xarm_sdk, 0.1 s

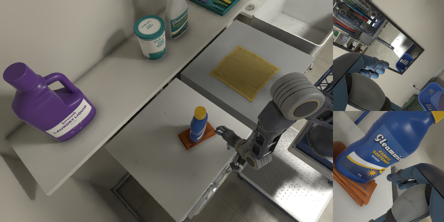R 445 -468 114, -8 -30 -95, -22 -92 31, 81, tips 13 -11 103, 18 86 105, 3 90 105, -11 90 102. L 388 -51 776, 0 0 -100, -100 0 0, 81, tips 13 10 103, 18 -89 104, 3 -89 105, -11 -90 102. Camera 798 -367 1087, -27 -37 -89, -68 73 -10
right.set_servo_cartesian([445.1, -467.7, 113.9, 161.9, 0.1, -13.7])
right.set_gripper_position(850)
right.move_thumb(13.1, -10.6, 103.2)
right.move_index(17.7, 85.5, 105.4)
right.move_middle(3.3, 89.9, 105.1)
right.move_ring(-10.8, 90.3, 102.3)
left.set_servo_cartesian([387.8, -50.6, 776.1, 179.9, 0.0, -90.0])
left.set_gripper_position(850)
left.move_thumb(12.6, 10.3, 103.3)
left.move_index(17.7, -89.0, 104.3)
left.move_middle(3.4, -89.5, 105.3)
left.move_ring(-10.6, -90.1, 102.1)

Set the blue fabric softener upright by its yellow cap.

right.set_servo_cartesian([466.7, -461.8, 137.9, 161.9, 0.2, -19.7])
right.move_thumb(13.1, -10.6, 103.5)
right.move_index(17.8, 89.1, 103.9)
right.move_middle(3.3, 89.8, 105.1)
right.move_ring(-10.7, 91.0, 101.5)
left.set_servo_cartesian([387.7, -50.6, 776.0, 180.0, 0.0, -90.0])
